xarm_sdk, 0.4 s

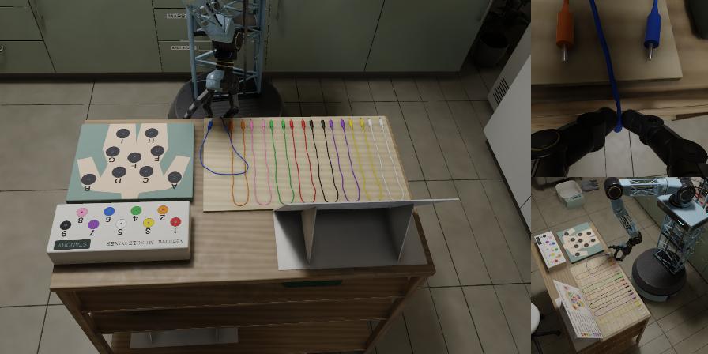R 535 -114 754, 56 -20 -81, -25 -97 7, 2, tips 0 -14 176, 30 110 168, 0 11 179, -30 111 168. Base. Camera 1691 -246 1970, -58 16 -80, 19 98 6
arm.set_servo_cartesian([535.0, -114.1, 753.7, 175.2, -36.0, -11.4])
arm.set_gripper_position(10)
arm.move_thumb(0.0, -14.0, 176.3)
arm.move_index(30.3, 109.7, 168.5)
arm.move_middle(0.0, 11.1, 178.8)
arm.move_ring(-30.3, 111.2, 167.9)
base.move(0.0, 0.0, 0.0)

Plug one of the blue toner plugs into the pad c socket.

arm.set_servo_cartesian([534.6, -114.0, 766.2, 175.3, -36.0, -11.5])
arm.set_gripper_position(0)
arm.move_thumb(0.0, -7.2, 174.2)
arm.move_index(30.3, 102.8, 172.9)
arm.move_middle(0.0, 1.9, 175.3)
arm.move_ring(-30.3, 101.4, 173.1)
